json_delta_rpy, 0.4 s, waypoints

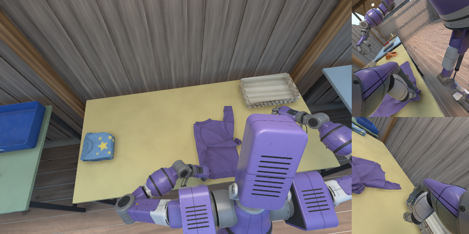R 493 -362 966, 22 5 -97, 80 56 21, 25, tips 15 27 124, 21 67 125, 4 67 125, -13 68 121. L 249 98 830, -1 -11 -99, 0 99 -11, 0, tips 15 -37 125, 22 -51 126, 3 -45 124, -13 -47 121. Base. Camera 37 216 1943, 49 0 -87, -11 -99 -6

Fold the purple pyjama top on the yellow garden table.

{"right": {"position": {"x": 0.0, "y": -0.1, "z": 0.0}, "rotation": {"roll": -0.1, "pitch": 0.0, "yaw": 0.0}, "thumb": {"thumb_x": 0.0, "thumb_y": 0.1, "thumb_z": 0.0}, "index": {"index_x": -0.1, "index_y": 0.3, "index_z": 0.1}, "middle": {"middle_x": 0.4, "middle_y": 0.5, "middle_z": 0.5}}, "left": {"position": {"x": -0.2, "y": 23.4, "z": -10.8}, "rotation": {"roll": -7.7, "pitch": 0.1, "yaw": 0.2}, "grip": 0.01, "thumb": {"thumb_x": 4.1, "thumb_y": -36.0, "thumb_z": -18.8}, "index": {"index_x": -2.8, "index_y": 20.6, "index_z": -10.1}, "middle": {"middle_x": 2.4, "middle_y": 7.5, "middle_z": -4.5}, "ring": {"ring_x": 0.0, "ring_y": -0.8, "ring_z": 0.0}}, "base": {"forward": -0.2, "left": 0.2, "turn_left": 0.0}}
